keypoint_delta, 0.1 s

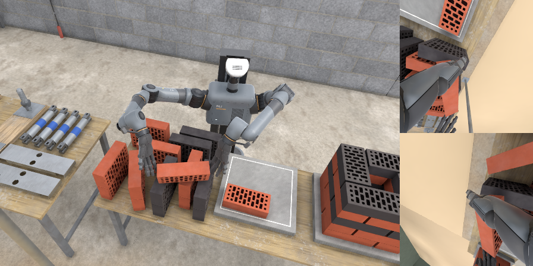R -151 988 763, 67 4 -74, -17 98 -10, 27, tips 58 103 74, 33 140 101, 6 153 101, -23 150 89. L 96 1007 752, -68 24 -70, -9 -97 -24, 28, tips 58 -103 74, 33 -143 97, 6 -153 101, -23 -151 87. Base. Camera 1455, 3 72 69, 100 -5 0

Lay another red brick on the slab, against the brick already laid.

R468500516497471505510482503t500500500i500501498r504466529 L437495533524501481508490487t500500499i500500500m500500499r503535531
